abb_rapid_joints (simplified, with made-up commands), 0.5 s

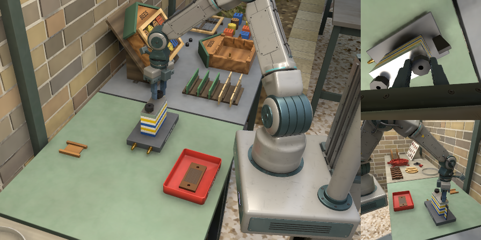R joints 74 43 45 105 -40 49 -150, 441 -329 148, 0 0 -100, -64 -77 0, 33. Torso joints 571. Base. Camera 339 897 944, 1 -80 -60, -100 -5 5
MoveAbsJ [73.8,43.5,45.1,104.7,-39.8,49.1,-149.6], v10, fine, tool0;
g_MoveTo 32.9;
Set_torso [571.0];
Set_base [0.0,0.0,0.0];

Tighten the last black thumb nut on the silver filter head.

MoveAbsJ [62.5,38.1,28.9,104.5,-25.2,44.1,-90.2], v150, fine, tool0;
g_MoveTo 0.0;
